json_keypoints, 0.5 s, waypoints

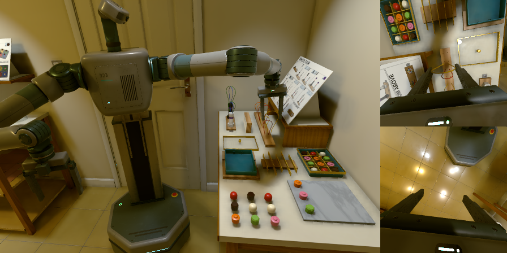R 465 -236 78, 0 0 -100, 0 100 0, 128. L 222 740 153, 3 9 -100, -30 -95 -10, 73. Base. Camera 1152 160 635, -88 14 -45, 18 98 -6
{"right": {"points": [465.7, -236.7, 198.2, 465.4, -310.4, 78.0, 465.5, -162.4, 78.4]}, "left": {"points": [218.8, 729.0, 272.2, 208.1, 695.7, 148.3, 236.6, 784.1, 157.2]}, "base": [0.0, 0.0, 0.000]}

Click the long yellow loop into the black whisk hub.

{"right": {"points": [465.2, -237.1, 198.1, 465.1, -310.7, 77.8, 465.2, -162.7, 78.3]}, "left": {"points": [141.6, 708.3, 371.8, 134.3, 678.8, 248.5, 159.7, 757.7, 256.2]}}
